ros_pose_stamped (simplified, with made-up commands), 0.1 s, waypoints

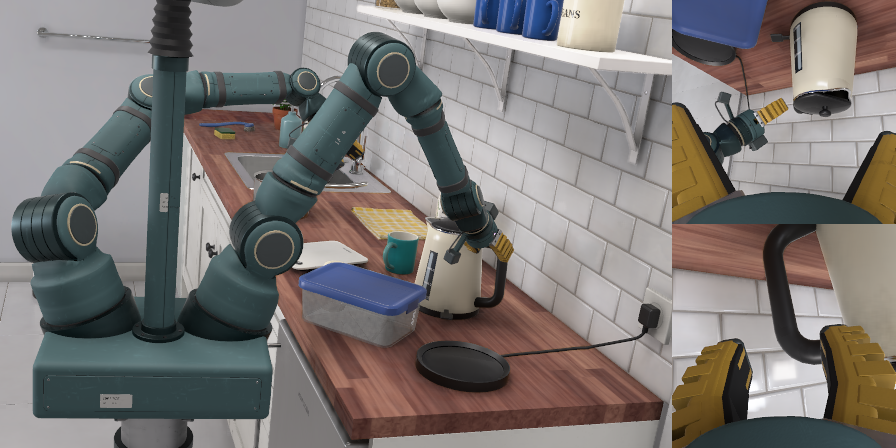R 244 -678 1097, 49 -58 -65, 77 64 0, 47. L 407 -389 1229, -32 -57 -76, 86 -51 3, 87. Camera -1371 -18 1624, 94 -19 -28, -17 -98 10
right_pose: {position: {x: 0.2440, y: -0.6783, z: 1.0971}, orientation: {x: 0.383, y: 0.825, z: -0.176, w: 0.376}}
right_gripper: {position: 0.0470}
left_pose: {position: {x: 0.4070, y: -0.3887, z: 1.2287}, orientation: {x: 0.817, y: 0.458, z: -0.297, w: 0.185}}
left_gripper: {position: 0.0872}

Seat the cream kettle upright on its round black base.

right_pose: {position: {x: 0.2488, y: -0.6848, z: 1.0901}, orientation: {x: 0.383, y: 0.825, z: -0.176, w: 0.376}}
right_gripper: {position: 0.0457}
left_pose: {position: {x: 0.4066, y: -0.3882, z: 1.2295}, orientation: {x: 0.814, y: 0.461, z: -0.299, w: 0.187}}
